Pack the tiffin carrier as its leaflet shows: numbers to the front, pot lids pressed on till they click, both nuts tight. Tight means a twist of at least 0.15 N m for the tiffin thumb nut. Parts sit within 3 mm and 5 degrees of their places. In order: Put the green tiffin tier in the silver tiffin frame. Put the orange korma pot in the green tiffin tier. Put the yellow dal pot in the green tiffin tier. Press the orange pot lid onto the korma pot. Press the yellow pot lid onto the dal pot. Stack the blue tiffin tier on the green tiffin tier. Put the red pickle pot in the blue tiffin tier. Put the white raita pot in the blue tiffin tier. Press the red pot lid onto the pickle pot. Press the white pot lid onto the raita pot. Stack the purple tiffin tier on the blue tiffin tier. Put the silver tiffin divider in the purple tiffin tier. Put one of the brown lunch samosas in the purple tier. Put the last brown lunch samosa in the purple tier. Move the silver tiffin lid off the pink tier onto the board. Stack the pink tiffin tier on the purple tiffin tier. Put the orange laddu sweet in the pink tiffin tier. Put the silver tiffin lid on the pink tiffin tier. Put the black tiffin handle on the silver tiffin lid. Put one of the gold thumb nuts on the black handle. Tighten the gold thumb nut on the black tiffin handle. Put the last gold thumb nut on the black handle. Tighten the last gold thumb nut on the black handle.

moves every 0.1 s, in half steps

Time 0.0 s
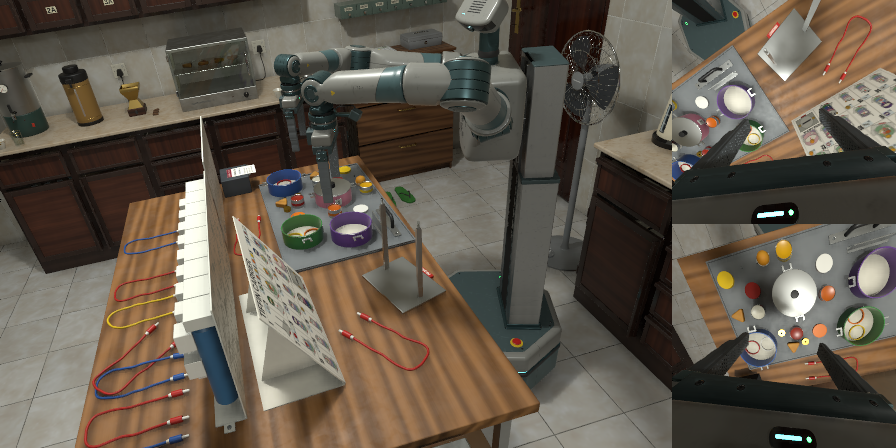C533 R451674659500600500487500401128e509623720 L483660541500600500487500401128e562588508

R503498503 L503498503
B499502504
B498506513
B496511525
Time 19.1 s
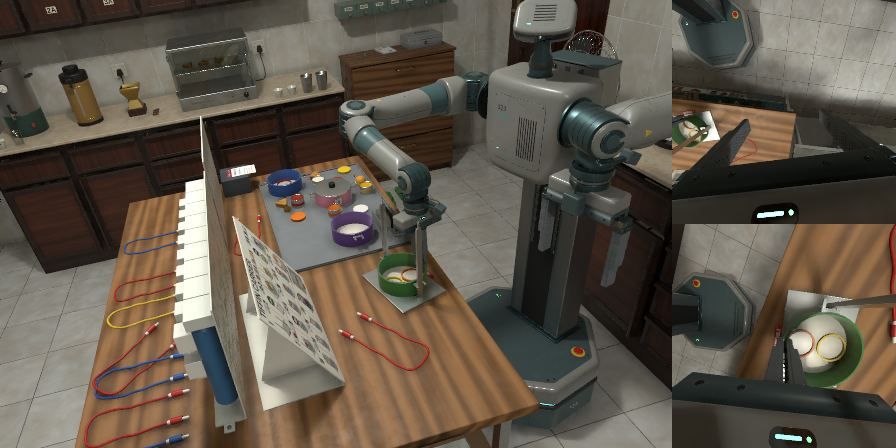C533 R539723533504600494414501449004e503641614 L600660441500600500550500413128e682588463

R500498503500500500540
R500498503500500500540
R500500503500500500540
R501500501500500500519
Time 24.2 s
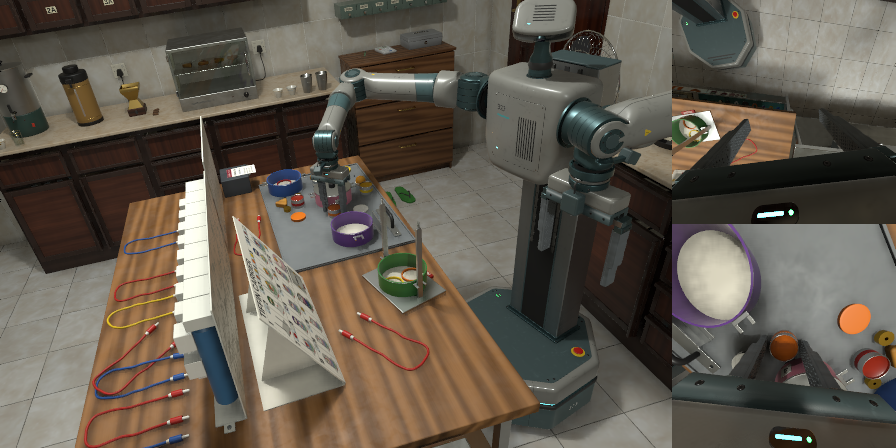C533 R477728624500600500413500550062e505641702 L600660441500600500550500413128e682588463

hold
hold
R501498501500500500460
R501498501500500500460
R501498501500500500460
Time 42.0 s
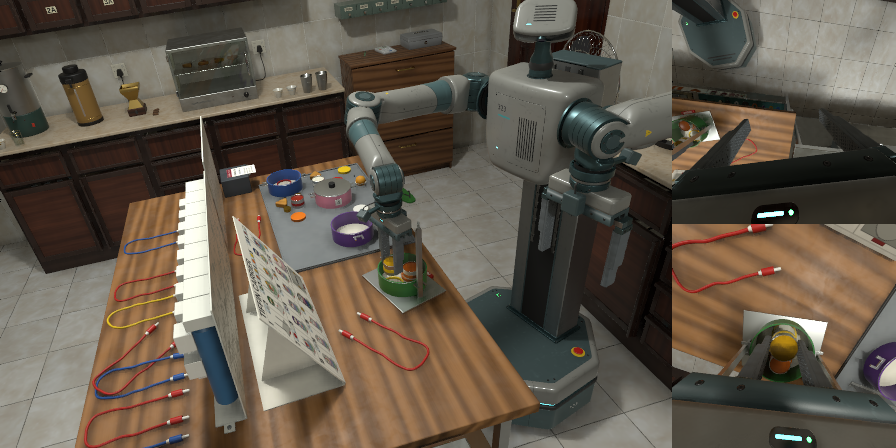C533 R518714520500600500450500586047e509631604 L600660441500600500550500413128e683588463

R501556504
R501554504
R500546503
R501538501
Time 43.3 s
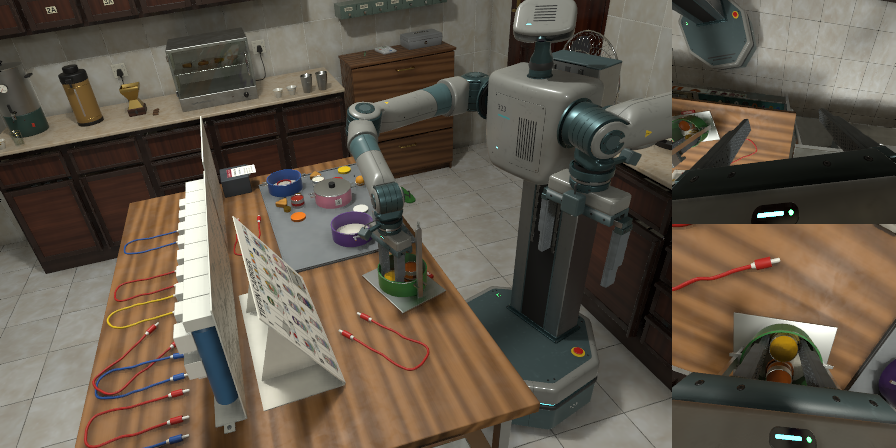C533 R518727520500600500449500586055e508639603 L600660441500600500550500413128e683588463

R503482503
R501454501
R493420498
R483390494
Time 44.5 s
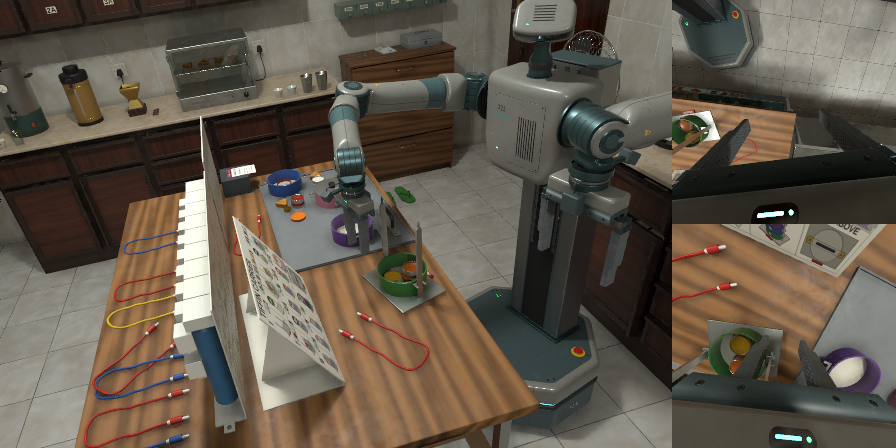C533 R495707539500600500449500586055e500628624 L600660441500600500550500413128e683588463

R425506630
R423508632
R426510632
R426512632
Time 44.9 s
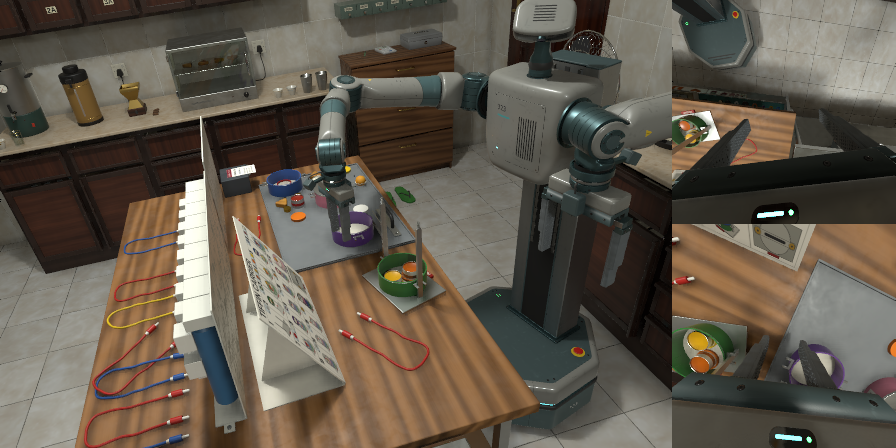C533 R484708557500600500449500586055e496629644 L600660441500600500550500413128e683588462

R426512632
R426514632e498510600
R425516630e502510596
R425516630e504514589
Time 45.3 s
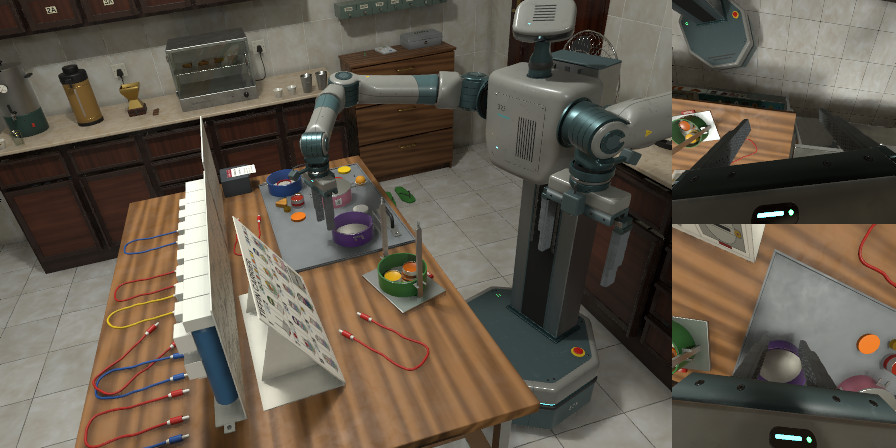C533 R470711580500600500449500586055e495631661 L600660441500600500550500413128e683588462

R425518630e508514588
R426518632
R427518630
R427518630
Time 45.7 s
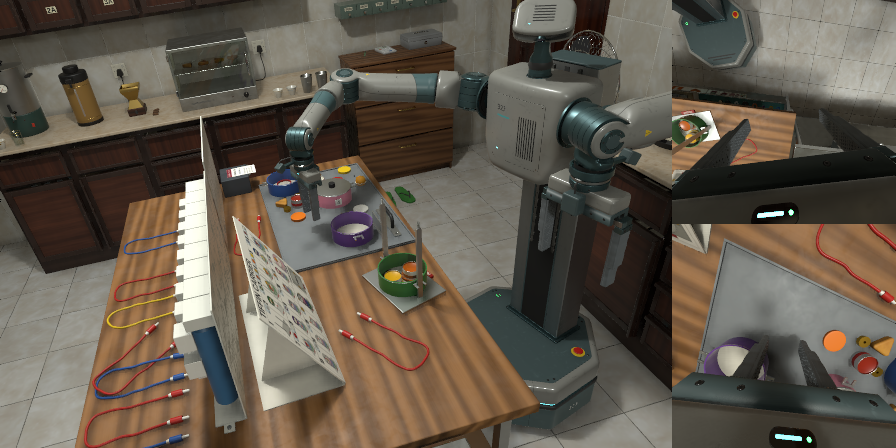C533 R458714601500600500449500586055e497633676 L600660441500600500550500413128e683588462

R429520626
R432522618
R444526598
R459528571
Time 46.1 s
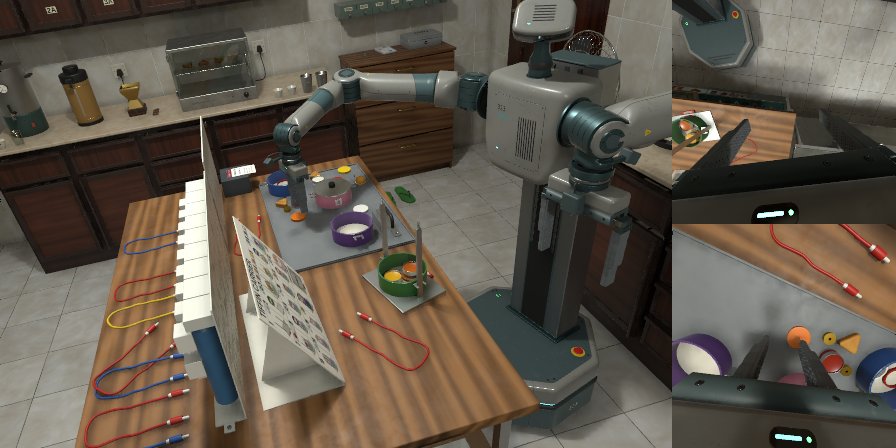C533 R448717618500600500449500586055e499636686 L600660441500600500550500413128e683588462

R477524543
R489514521
hold
hold
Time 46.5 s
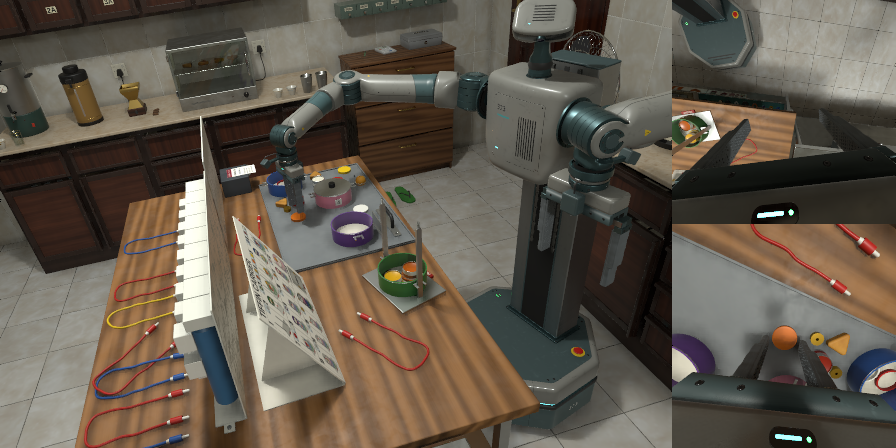C533 R443721625500600500449500586055e499638688 L600660441500600500550500413128e683588462

hold
hold
R501498501
hold
R501498499
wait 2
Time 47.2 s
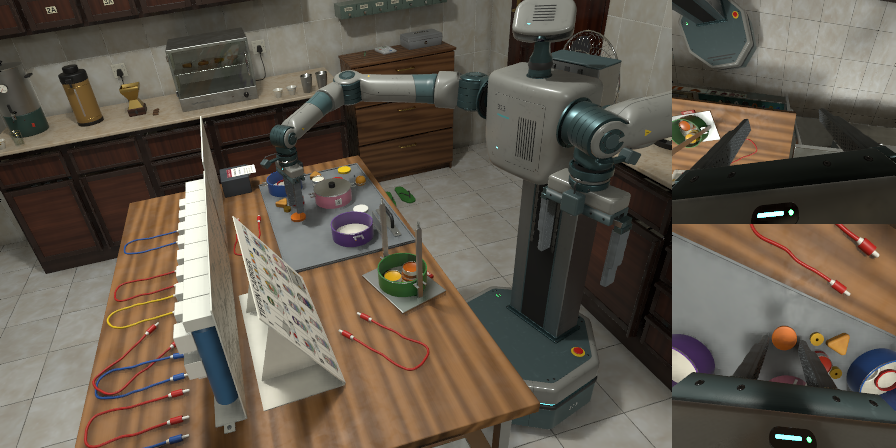C533 R443721625500600500449500586055e499638688 L600660441500600500550500413128e683588462

hold
hold
R501498501500500500511
hold
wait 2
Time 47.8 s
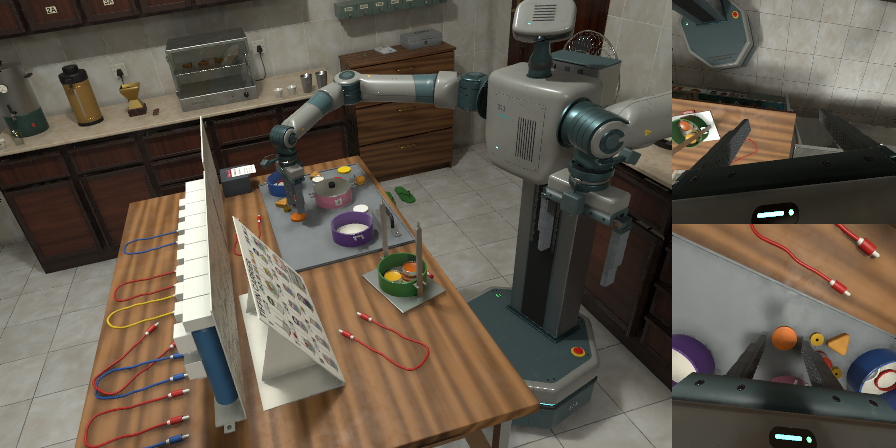C533 R443721625500600500450500586066e499638688 L600660441500600500550500413128e683588462

R503510503
R504534504
R504550504
R504556504500502500500
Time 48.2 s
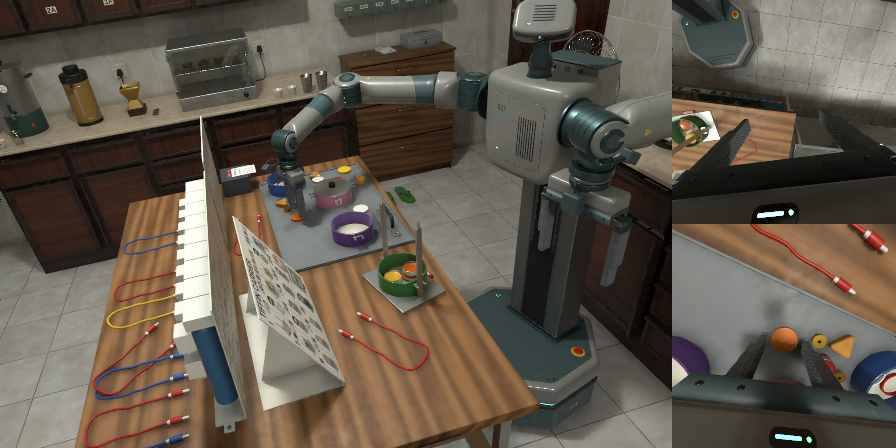C533 R443725625500600500450500586066e499640687 L600660441500600500550500413128e683588462

R501542501
R503526503
Re497502494
hold
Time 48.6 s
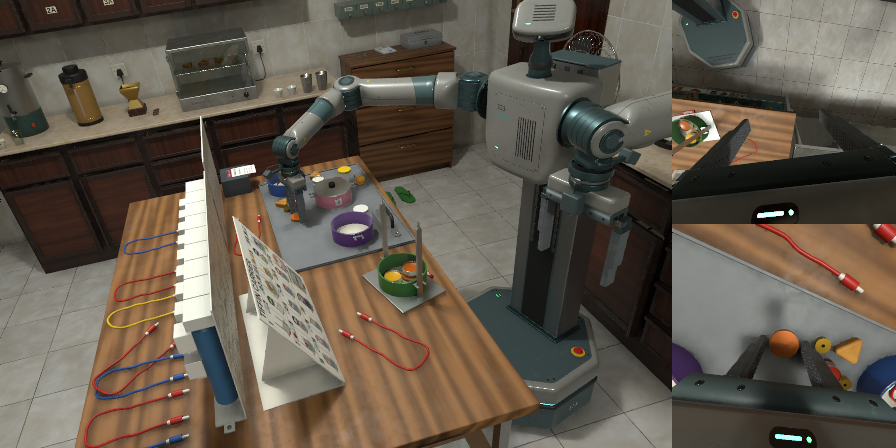C533 R443731625500600500450500587066e499643687 L600660441500600500550500413128e683588462

hold
hold
R501498501500500500460
R500498500500500500460
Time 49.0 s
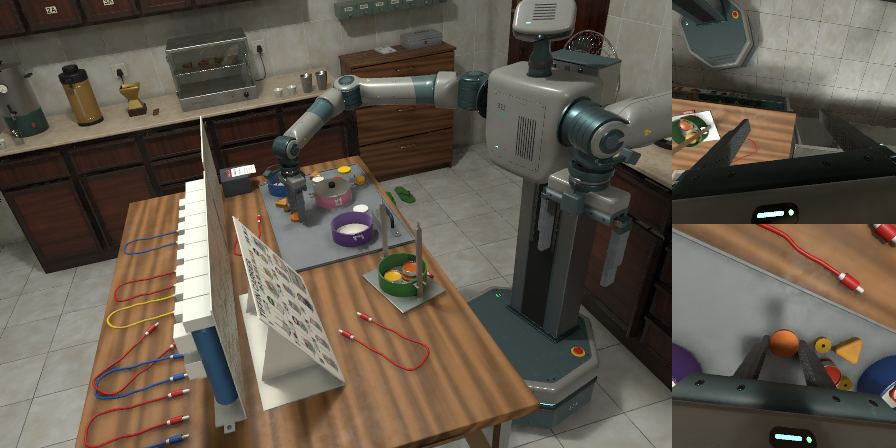C533 R444731625500600500450500587053e499642687 L600660441500600500550500413128e683588462

R501498501500500500460
R501498501500500500490
R504496499500500500490
R513482493500500500490
R526466484
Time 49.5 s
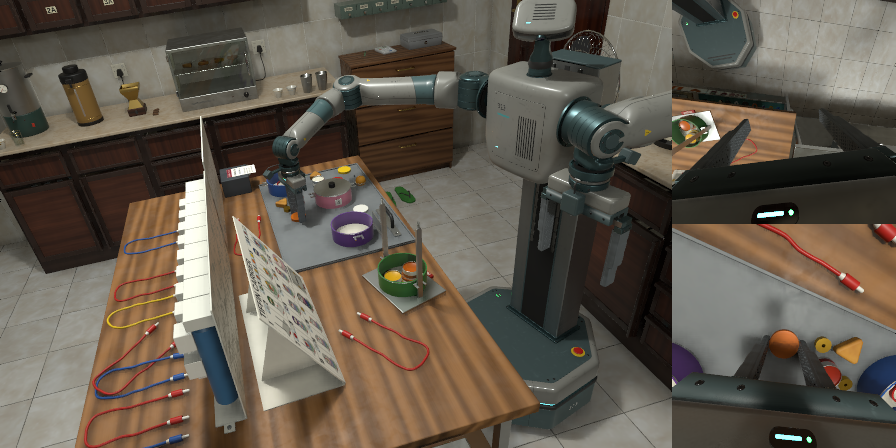C533 R444731625500600500450500587053e499642687 L600660441500600500550500413128e683588462

R551450469
R571438456
R590432444
R601430439e502460496
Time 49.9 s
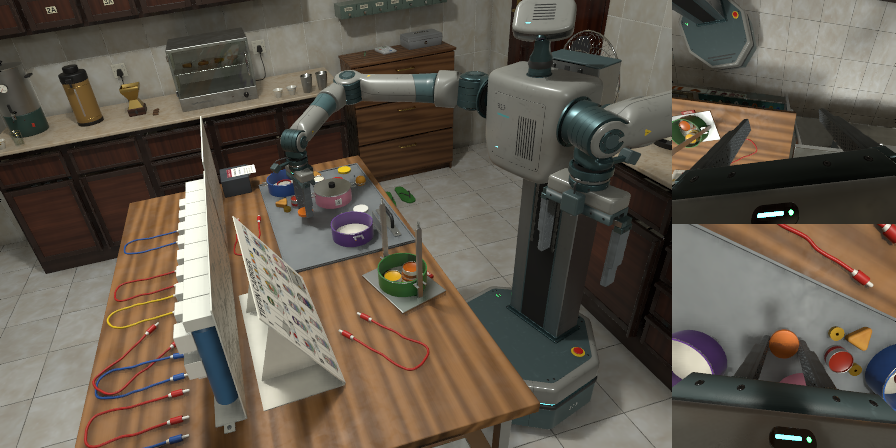C533 R453722619499600500450499587053e500638689 L600660441500600500550500413128e683588462

R606432434e499462487
R610434433e498460480
R613440431e495464472
R614448429e494468467
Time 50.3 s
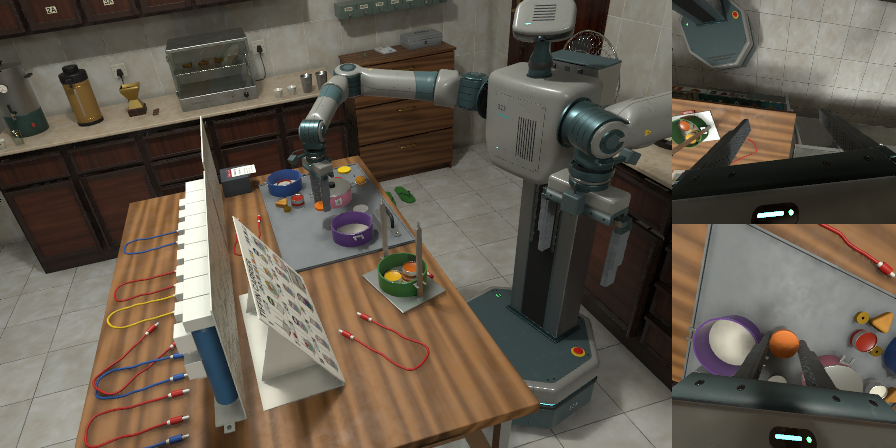C533 R470711608499600500450499587053e500631687 L600660441500600500550500413128e683588462

R617456426e492470456
R619464425
R619474425499498499500
R622482425
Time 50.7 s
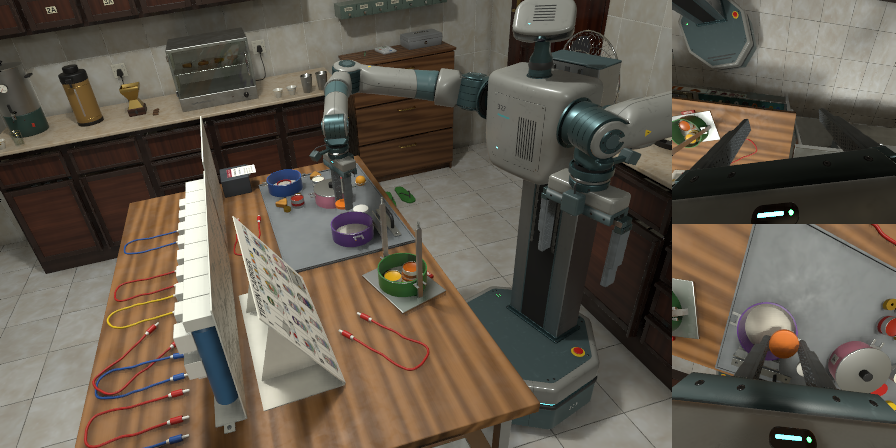C533 R486706597500600500450499587053e498626680 L600660441500600500550500413128e682588462

R622488425
R623494424e489484412
R622496422e492482401
R619498419
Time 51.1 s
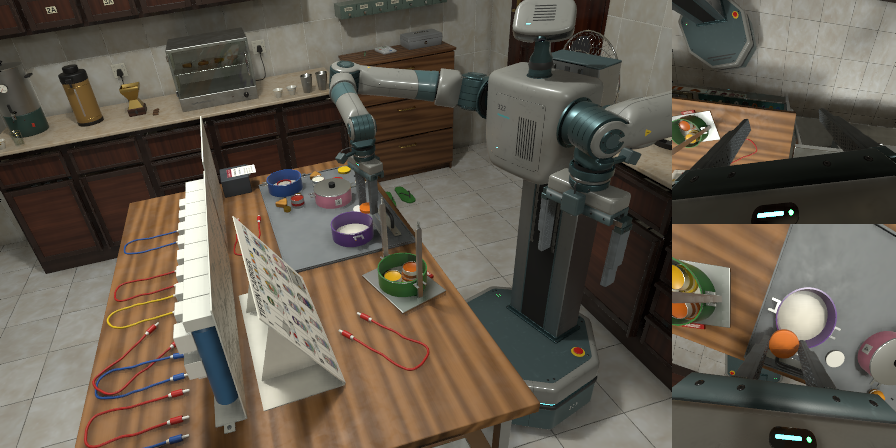C533 R508704583500600500450500586053e497624667 L600660441500600500550500413128e682588462

R612498415
R604500406
R587504394
R574508382e517500356
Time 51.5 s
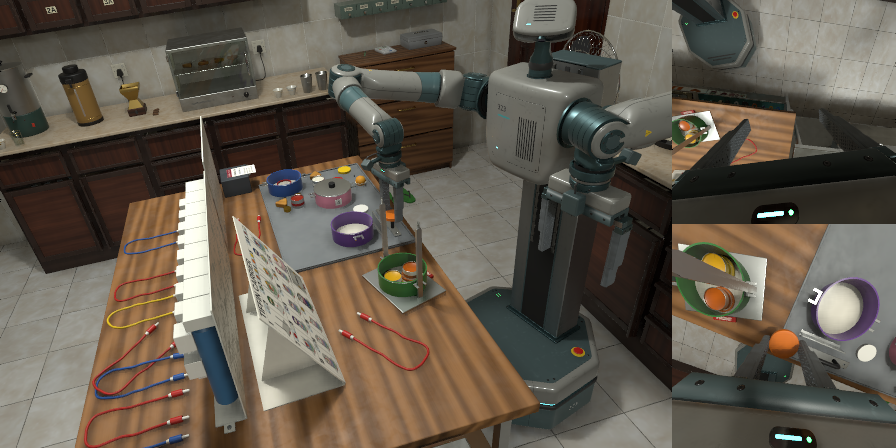C533 R525704568500600500450500586053e497622647 L600660441500600500550500413128e682588463

R561510375
R557512370
R551514370
R539516371
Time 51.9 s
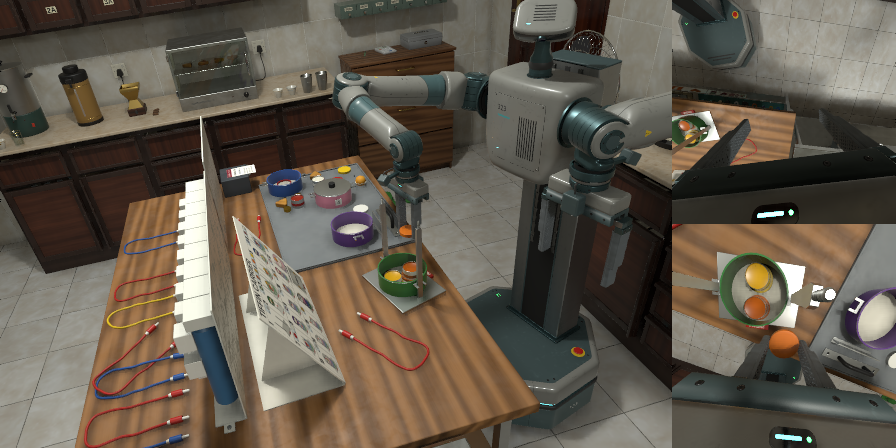C533 R534706548500600501450500586053e501623624 L600660441500600500550500413128e682588462

R510516384
R481520403
R468524437
R470528465
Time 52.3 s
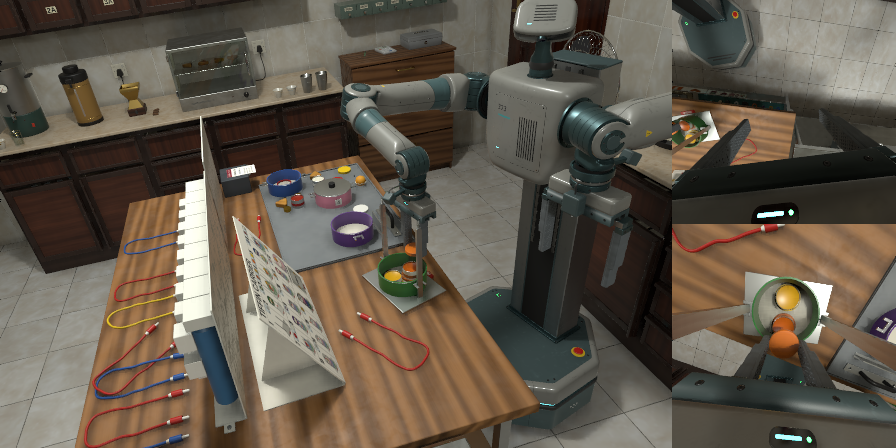C533 R534710530501600501450500586053e506627610 L600660441500600500550500413128e682588463

R481522488
hold
hold
hold
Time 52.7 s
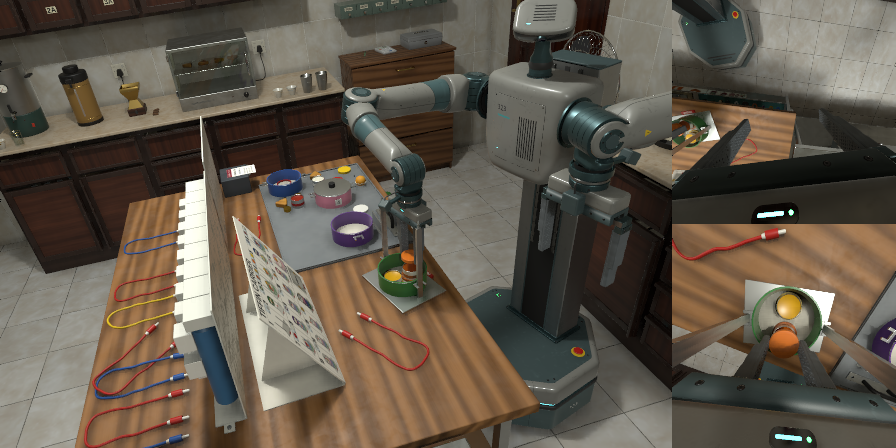C533 R532713529500600500450500586053e506629609 L600660441500600500550500413128e683588463

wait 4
R501498504
hold
hold
R501510504
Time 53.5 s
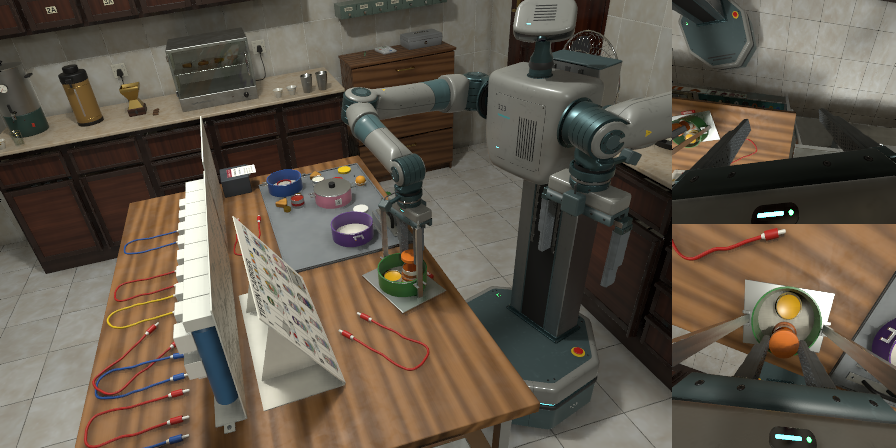C533 R532713529500600500450500586053e506629609 L600660441500600500550500413128e683588463

R500524503
R500538503
R500544503
R500540503
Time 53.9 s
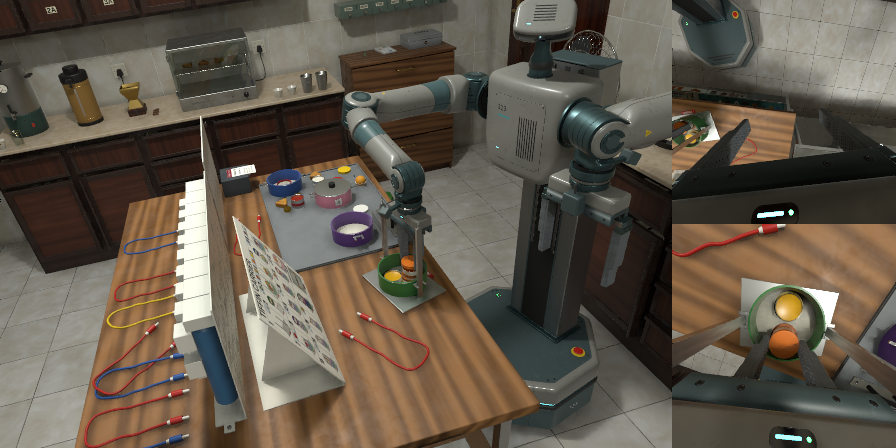C533 R532719529500600500450500586053e506632608 L600660441500600500550500413128e683588463

R501532504
R501520504
hold
hold
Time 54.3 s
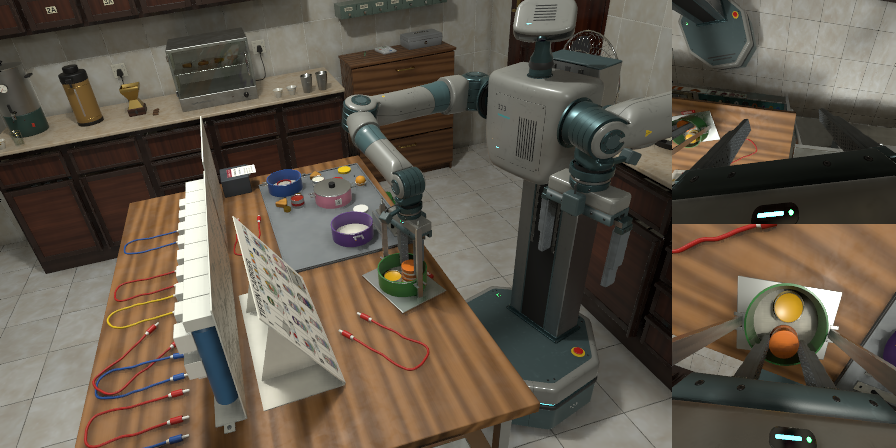C533 R532722529500600500450500586053e506635608 L600660441500600500550500413128e683588463

hold
R501508501
R501516501
R501524501
R501528501
R501528501
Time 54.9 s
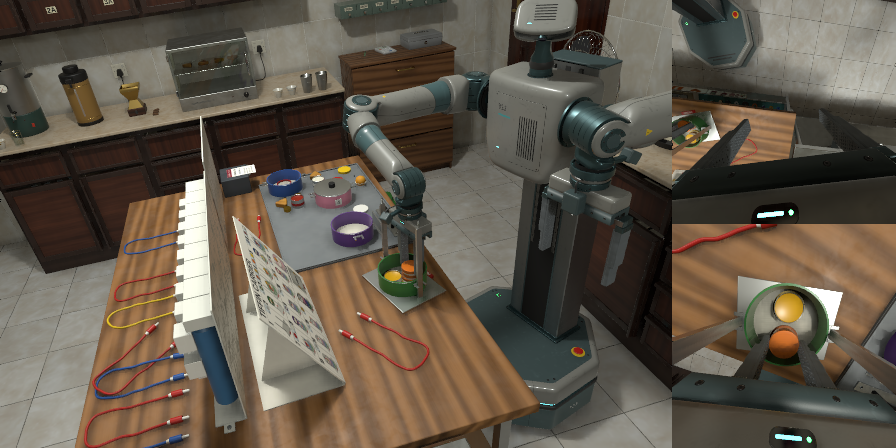C533 R532722529500600500450500586053e506635608 L600660441500600500550500413128e682588462

hold
R500518503
R500510503
R500504503
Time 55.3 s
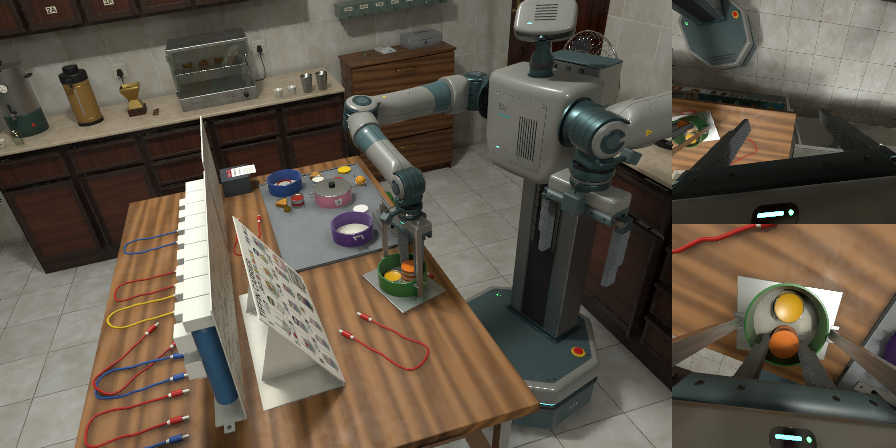C533 R532722529500600500450500586053e506636608 L600660441500600500550500413128e682588462

R500500503
R500498503
Re501494499
hold
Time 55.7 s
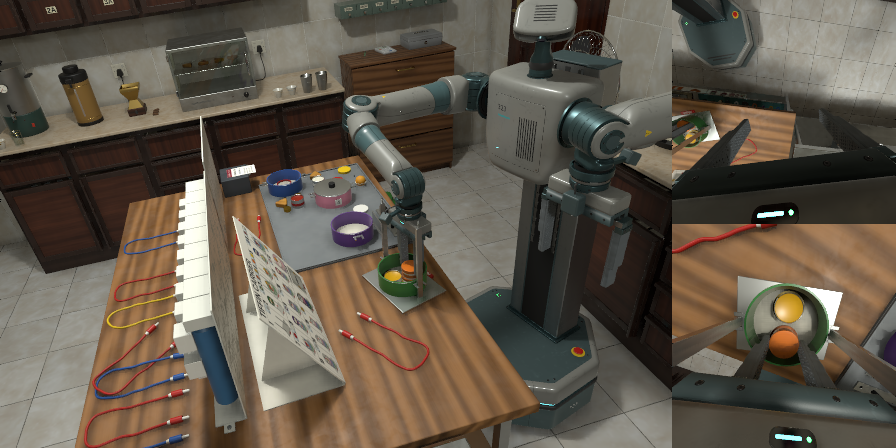C533 R531722529500600500450500586053e506635608 L600660441500600500550500413128e682588463

hold
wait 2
R501498501
R503498500
hold
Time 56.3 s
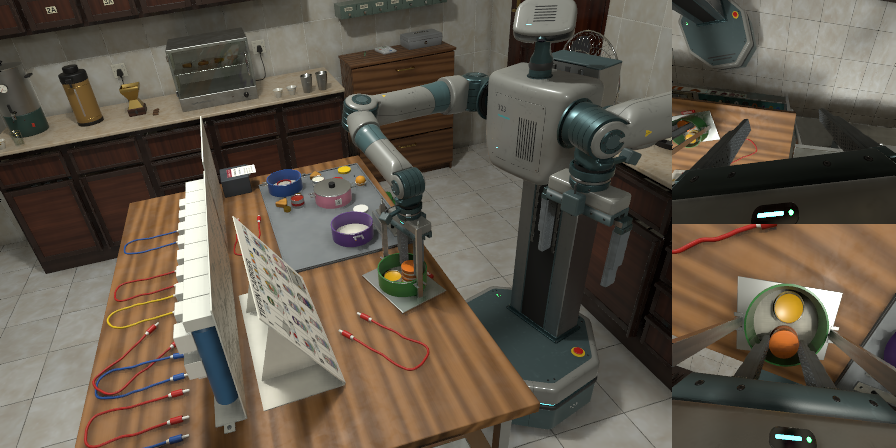C533 R531722529500600500450500586053e506634608 L600660441500600500550500413128e682588463

hold
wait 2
R501498501500500500513
hold
hold
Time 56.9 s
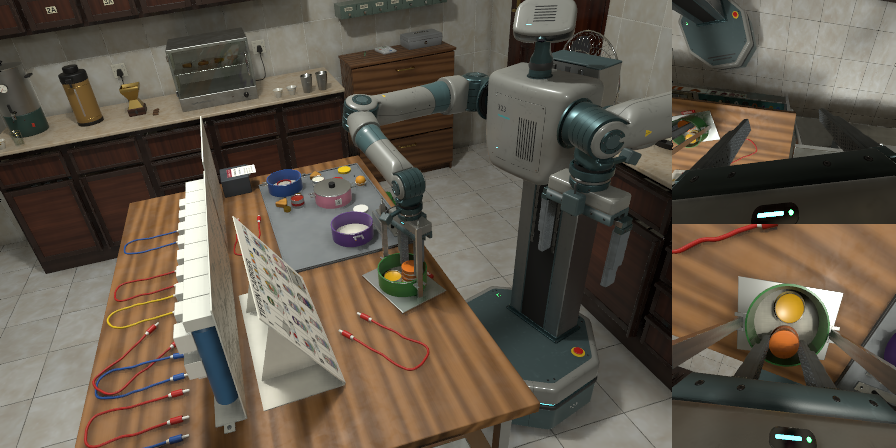C533 R532722528500600500450500586053e506634607 L600660441500600500550500413128e683588463

hold
hold
hold
R501484504
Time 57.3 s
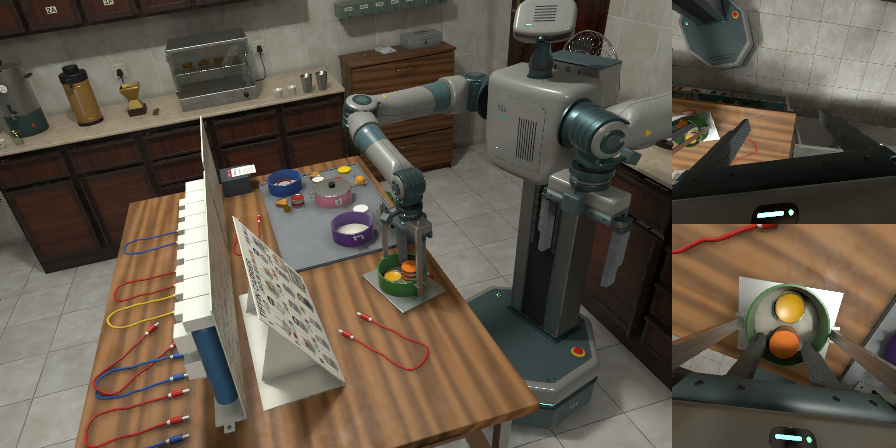C533 R532722528500600500450500586066e506634607 L600660441500600500550500413128e683588463

R501458504
R512428510
R530408521
R538416549500496500500
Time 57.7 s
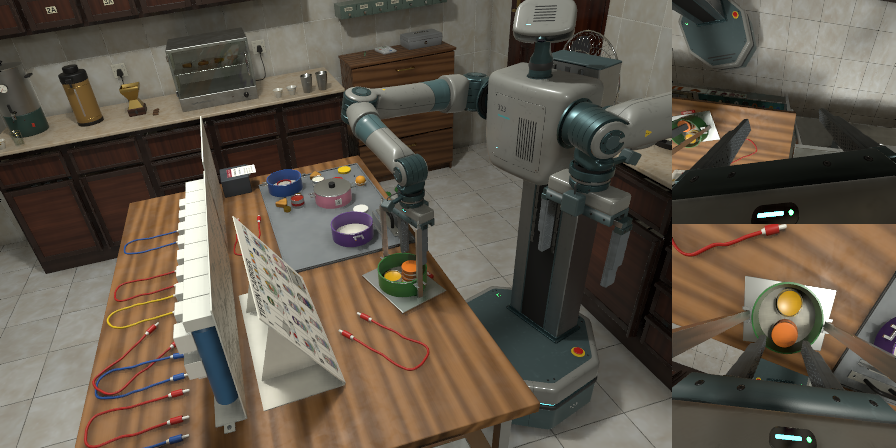C533 R534711530500600500450500586066e506629609 L600660441500600500550500413128e683588463

R529444587500490500500
R507474619500484500500
R487492638501480499500
R472498643501478499500
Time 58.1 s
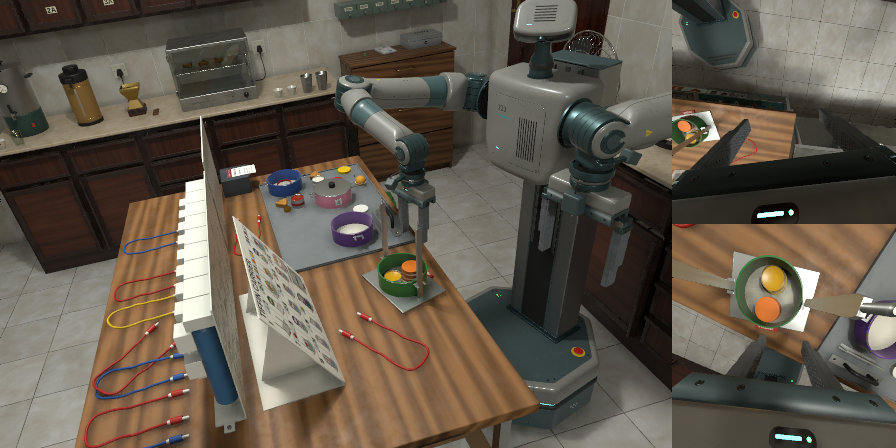C533 R535707548500600499442500582066e502624622 L600660441500600500550500413128e682588463

R465500644501476499500e467498635
R462500644501476499500
R459498644501476499500
R459498644501476499500
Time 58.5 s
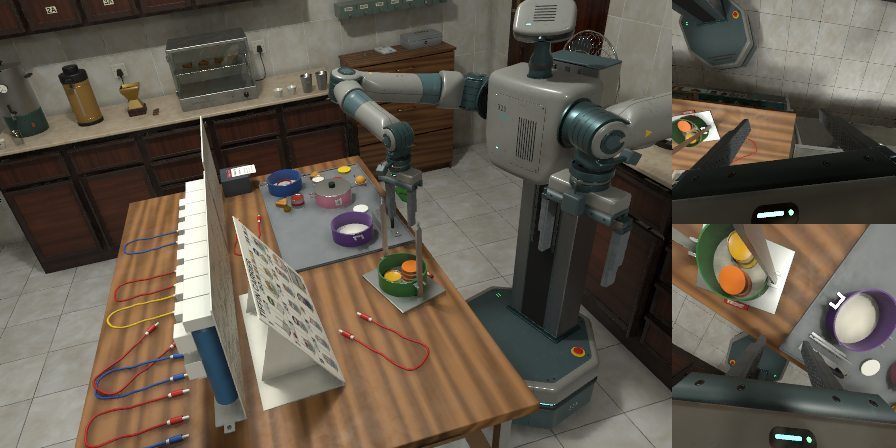C533 R529706570500600499432501573066e497623645 L600660441500600500550500413128e683588463

R458500643503476500500
R458502643503476500500e505508649
R459504641503476500500e513508652
R459504641500476500500
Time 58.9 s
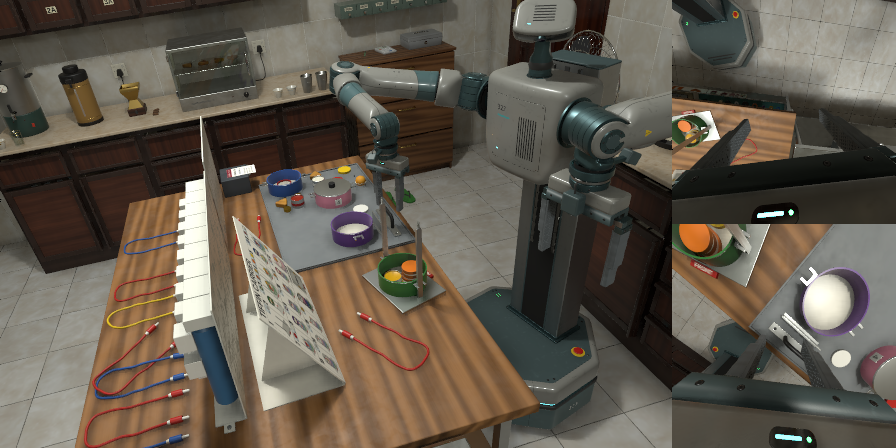C533 R523707590500600500424500565066e497625670 L600660441500600500550500413128e683588462

R459504641500476500500
R459506641500478500500
R459510641503478500500
R459512641503478500500e560528647
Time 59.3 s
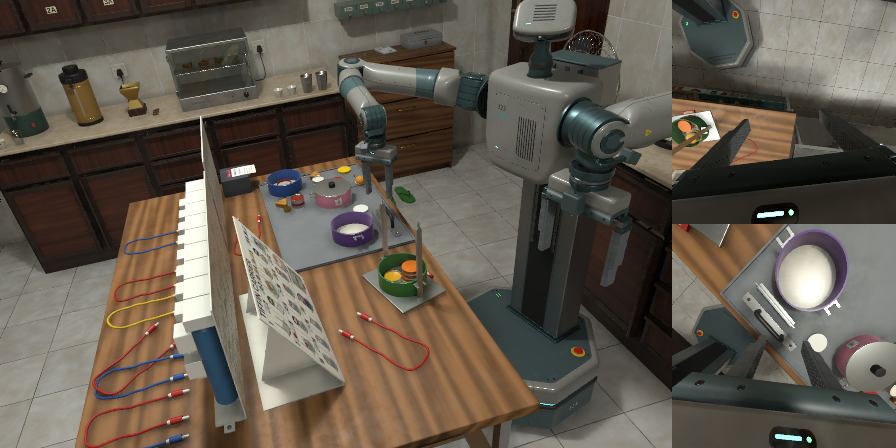C533 R515708615500600499415500553066e503629696 L600660441500600500550500413128e683588462

R459512641503476500500e570526645
R459510641501476501500e579528637
R459512641500476500500e587530632
R461512640500476500500
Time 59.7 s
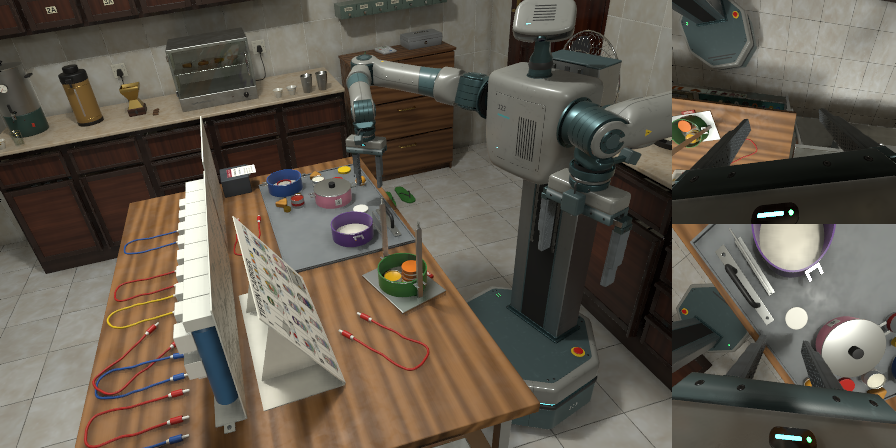C533 R508710637500600499409500541066e515633719 L600660441500600500550500413128e682588462

R460512639500478500500
R461512640501476501500
R458512640501476501500
R459512641503476500500
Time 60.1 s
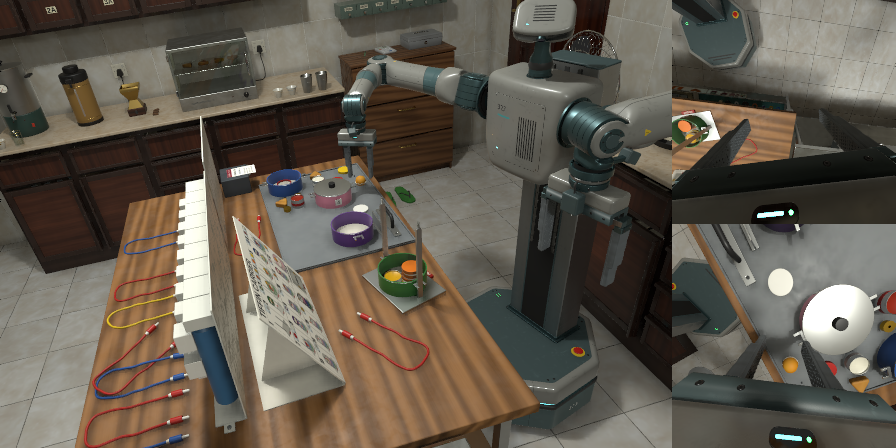C533 R501712659500600499404500529066e531640737 L600660441500600500550500413128e682588462

R459512641503478500500
R461512640501478501500
R460512639501476501500
R460512639501476501500
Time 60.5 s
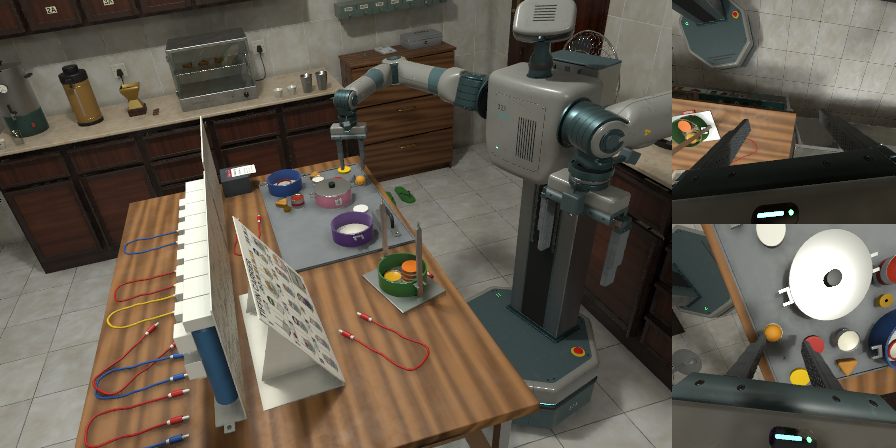C533 R494715681500600499401501517066e546645748 L600660441500600500550500413128e682588462

R460512639501476501500
R461514634501478501500e554518526
R464518626501480501500e543518520
R471522604501482501500e532516514
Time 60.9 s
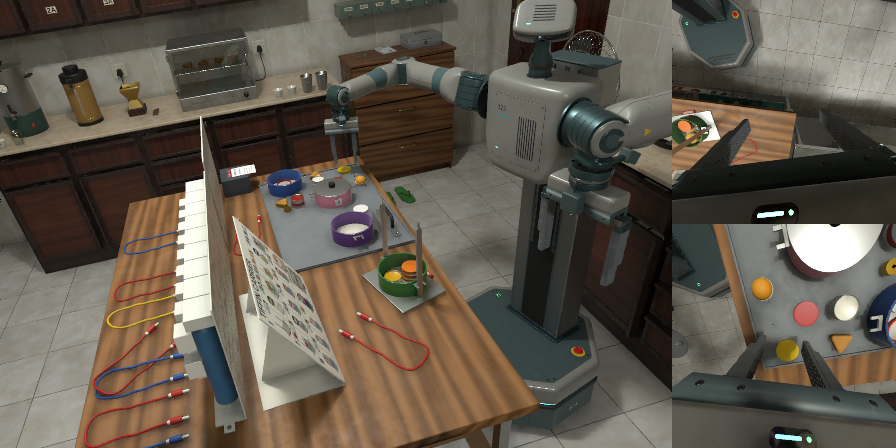C533 R488717702500600499400501504066e555648753 L600660441500600500550500413128e682588462

R480526576
R488520546501492501500
hold
R500504508
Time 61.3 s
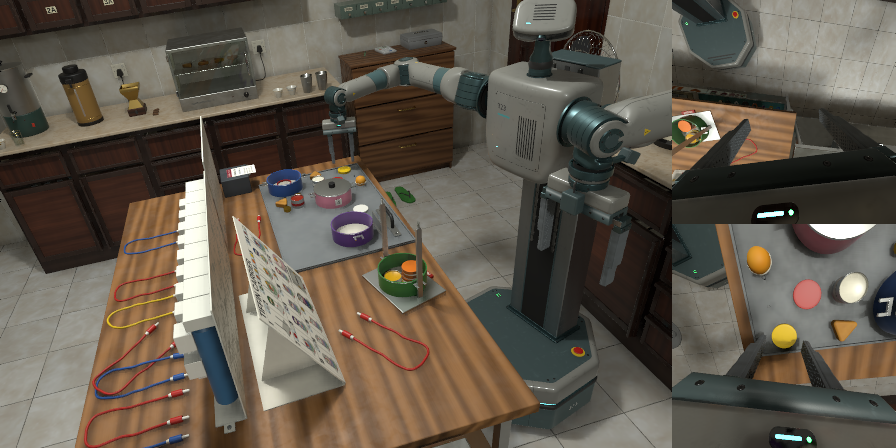C533 R485720710500600499400500500066e558649754 L600660441500600500550500413128e682588462

R501500501
hold
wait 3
R502498496
hold
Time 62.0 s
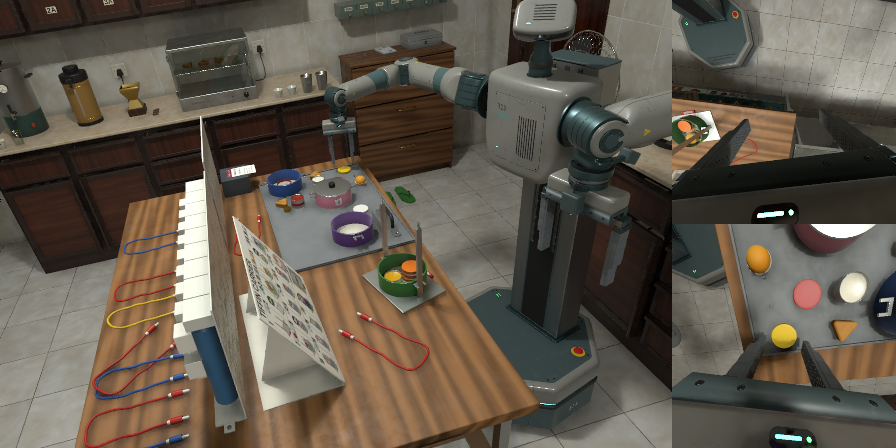C533 R485721710500600500400500500066e558649754 L600660441500600500550500413128e682588462

hold
hold
hold
R503522497
R503546497
